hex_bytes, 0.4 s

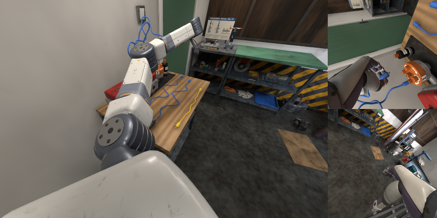R 522 344 43, 0 100 0, 90 0 44, 96, tips 15 -12 123, 21 106 124, 4 106 125, -13 107 122, -28 104 102. L 38 204 816, -81 52 25, -35 -9 -93, 11, tips 16 -36 124, 21 -62 126, 4 -61 125, -13 -56 122, -27 -58 110. Base. Head 64 43. Camera 482, 0 69 73, 100 0 0

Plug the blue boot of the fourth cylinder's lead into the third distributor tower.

80080080080080080000080080080080080080080080080080080080080080080072A6C1C057924BE7F7FFF800800800800800800800800800800800800800800800800800800800800
